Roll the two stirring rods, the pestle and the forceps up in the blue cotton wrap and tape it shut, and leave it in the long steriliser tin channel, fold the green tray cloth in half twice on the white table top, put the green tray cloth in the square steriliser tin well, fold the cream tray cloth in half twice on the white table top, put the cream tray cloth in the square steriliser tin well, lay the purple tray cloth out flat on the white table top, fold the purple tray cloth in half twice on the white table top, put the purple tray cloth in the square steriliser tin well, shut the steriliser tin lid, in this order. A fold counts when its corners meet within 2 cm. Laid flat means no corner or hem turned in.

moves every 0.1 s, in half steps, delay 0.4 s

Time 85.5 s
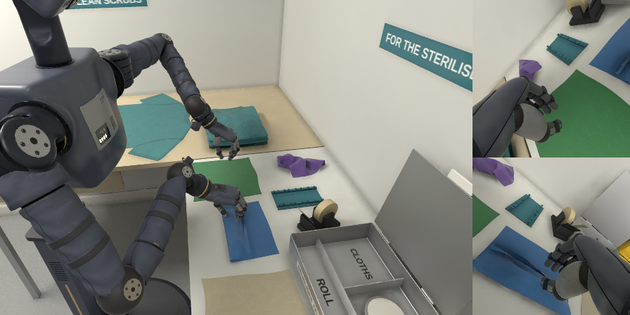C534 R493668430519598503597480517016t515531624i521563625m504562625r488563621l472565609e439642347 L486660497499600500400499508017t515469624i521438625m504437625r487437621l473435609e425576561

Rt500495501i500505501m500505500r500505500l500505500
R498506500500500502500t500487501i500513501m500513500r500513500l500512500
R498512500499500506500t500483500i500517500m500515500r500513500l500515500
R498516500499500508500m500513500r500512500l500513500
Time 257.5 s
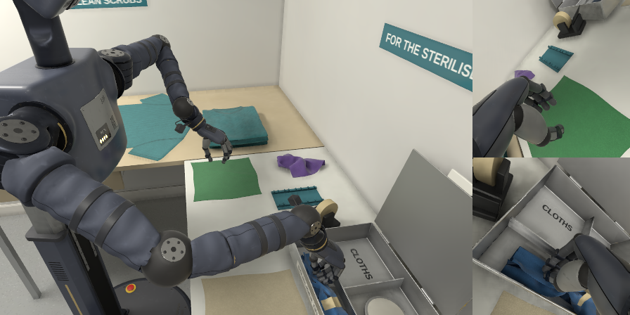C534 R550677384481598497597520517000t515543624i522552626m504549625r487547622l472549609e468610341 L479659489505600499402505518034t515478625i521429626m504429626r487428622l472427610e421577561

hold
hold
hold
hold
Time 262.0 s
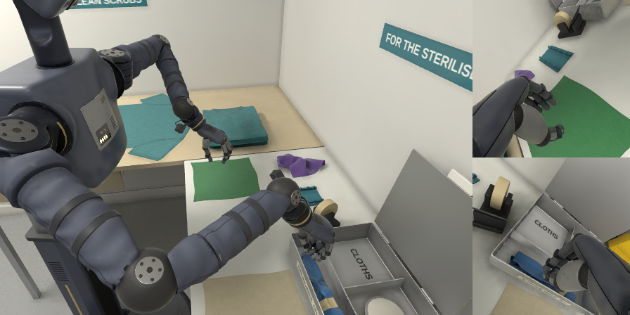C534 R543656385492600499598509517000t515542624i521552626m505550625r487551622l472553609e464604326 L479659489505600499402505518034t515478625i521429626m504429626r487428622l472427610e421577561

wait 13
Ri500498499
hold
hold
R491500513 L501502506500498500500m500499500l500499500
R481500526t500498499i500502500m499504500r500504500l499504501 L499504512
R468502543502498498500t500488500i500512501m499512501r500511500l499512501e500504504 L498506520498496502500
R458502559502498496500t500480500i500516500m500516501r500515500l499515501 L499508526498494502500
R449502570504496498500t500481501i500518500m500517500r500517500l501516499 L499510532498494502500
R446504576504496498500t500489500i499510499l501510499 L500510536498494502500
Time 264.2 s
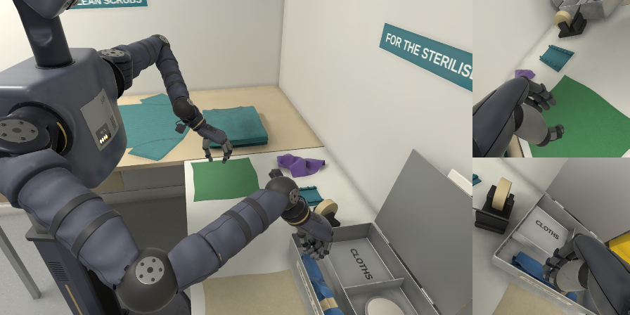C534 R542656387491600499598509517000t515542624i522552626m505550625r487551622l472553609e464605327 L479659490505600499402505517034t515478625i521429626m504429626r487428622l472426610e421577561

R444504578504498498500m500506499l501507499 L500510536498494502500
R442504578504498498500l500503500 L500512536498494502500
R442504578502496496500m500501500e508518535 L500512536498494502500
R444506578502496496500e508518541 L500512534498494502500
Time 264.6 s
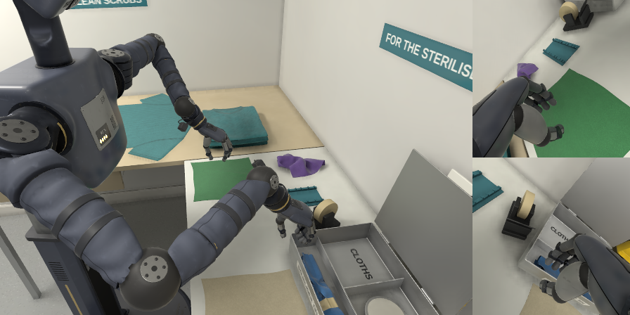C534 R532657400494600501598506519030t515524624i522570626m504568626r487568622l472570610e464607329 L479661497503600498401504513035t515478625i521429626m504428626r487428622l472426610e416576562

R446508578504496498500e507522546 L500512534498494502500
R446512580e505524552 L500514534498494502500
R448516580502498500500e504526558 L501516532498494502500
R452520579504498498500e500526560 L501520530498494502500
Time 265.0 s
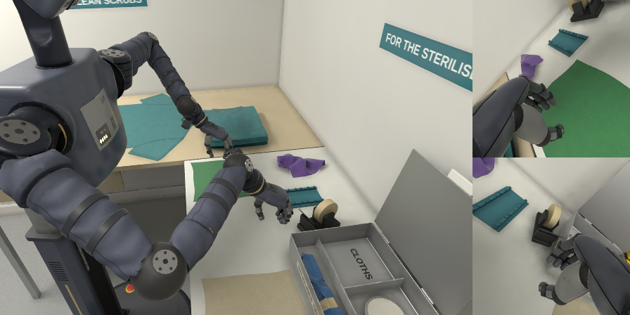C534 R520658418497600502598502521035t515522624i521572625m504572625r487572622l472575609e465612336 L479664504502600497400502508035t515478625i521429626m504428626r487428622l472426610e410575563

R454528579e496526563 L501522528498494500500
R456532579502496500500 L501522526498494500500
R458536579 L500524524498494500500
R460540577502498500500 L500526522498494500500
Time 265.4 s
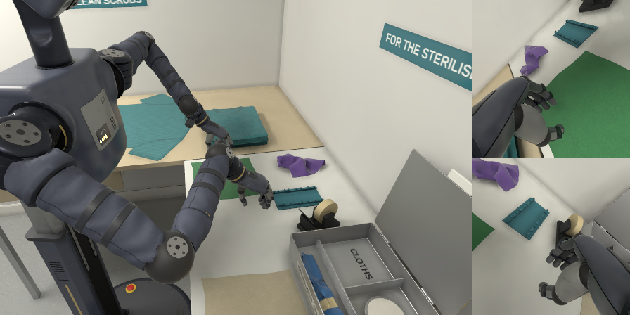C534 R508661436498600505597501523035t515522624i521572625m504572625r487572622l472575609e466617347 L479667512500600495400500504035t515478625i521429626m504428626r487428622l472426610e407574563

R460542577502498502500 L502528522498494500500
R462542576502498502500e483518568 L502526522498494500500
R465538568502498500500e484512562 L502524520498494500500
R470532557502498500500 L502520516498494500500
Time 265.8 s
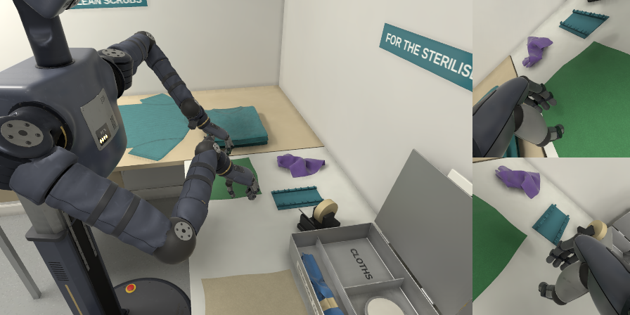C534 R499668454498600506597500525035t515522624i521572625m504572625r487572622l472575609e465623362 L479672517500600493400500499035t515478625i521429626m504428626r487428622l472426610e407574563

R476522543 L501514512
R485514528502500500500 L501510508
R493508513 L500504502500498500500
hold
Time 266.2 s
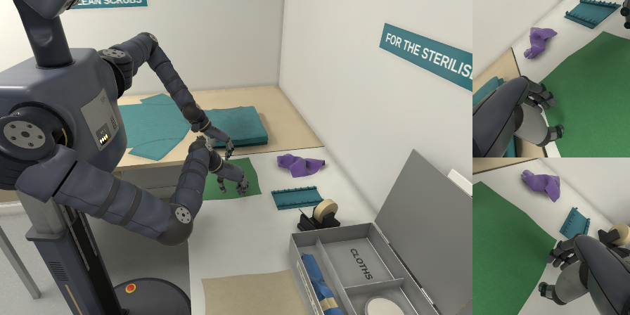C534 R491677470497600507596501527035t515522624i521572625m504572625r487572622l472575609e461627377 L480678522500600491400500495035t515478625i521429626m504428626r487428622l472426610e409575563

hold
hold
hold
R500506500 L500506500
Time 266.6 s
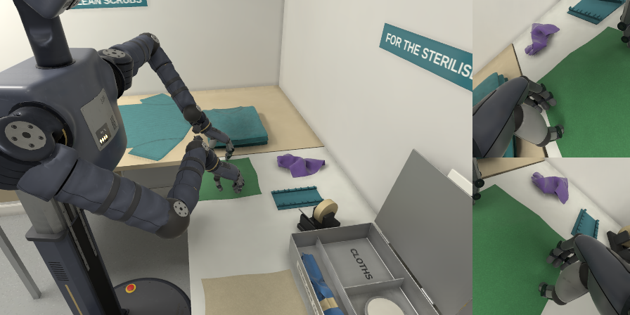C534 R488680475497600508596501527035t515522624i521572625m504572625r487572622l472575609e458629383 L480680523500600491400500493035t515478625i521429626m504428626r487428622l472426610e411576563

R498512500 L500512500
R498514498 L500516500500502502500
R498514498 L500516500
R500516498500500502500 L498514498
R498512500 L498512498
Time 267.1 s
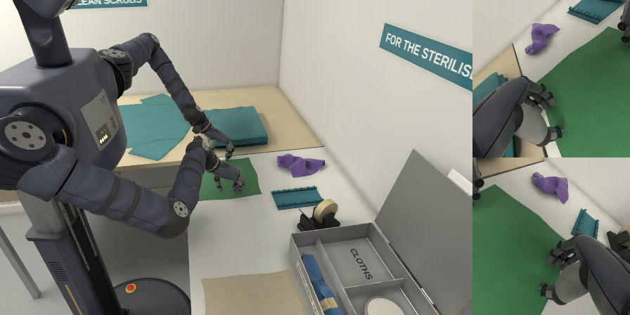C534 R488681475497600508596501527035t515522624i521572625m504572625r487572622l472575609e458629383 L480680523500600491400500493035t515478625i521429626m504428626r487428622l472426610e411576563

R498506500 L500508500
hold
Lm501499501
Lm501498501
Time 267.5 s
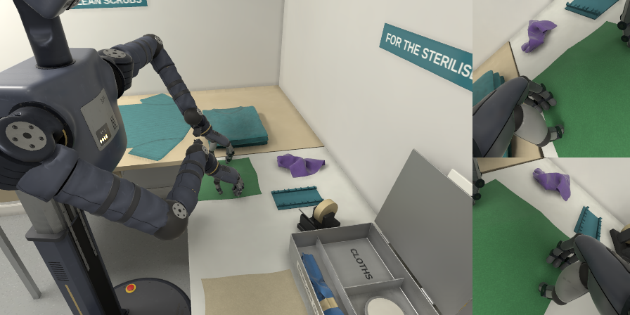C534 R488684475497600508596501527035t515522624i521572625m504572625r487572622l472575609e457630383 L480684523499600491400499494035t515478625i521429626m504428626r487428622l472426610e414577562

Rt500504500i500496500m500497501r500495500l500496500 Lt500495500i500506500m500503501r500505500l500503500
Rt500511500i500490500m500490501r500494500l500489500 Li500507500m500509501r500506500l500510500
Rt500504500i500498500m500500501l500495500 Lt500495500i500507500r500506500
Ri500498500m500499500r500496500l500498500 Lt500495500i500506500m500504501r500506500l501506499
Rt500503500i500496500m500497500r500495500l500497500 Lt500495500m500501501l501502499
